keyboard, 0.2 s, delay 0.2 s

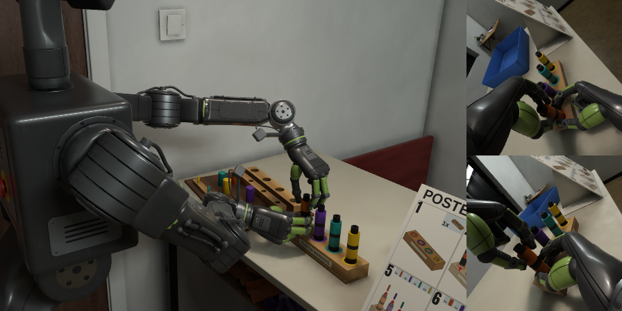R 183 584 1089, 80 28 54, 56 0 -83, 17, tips 14 30 124, 23 62 125, 5 63 125, -10 43 56, -22 42 51. L 187 536 1093, 0 100 0, -70 0 72, 26, tips 15 -26 124, 24 -66 125, 6 -68 125, -10 -43 56, -22 -42 51. Base. Camera 1405, 1 36 93, 100 -2 0

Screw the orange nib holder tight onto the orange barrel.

R> x14 L> a1 s1 q15 z4 thumb 0 2 0 ring 0 2 3 little 1 1 4
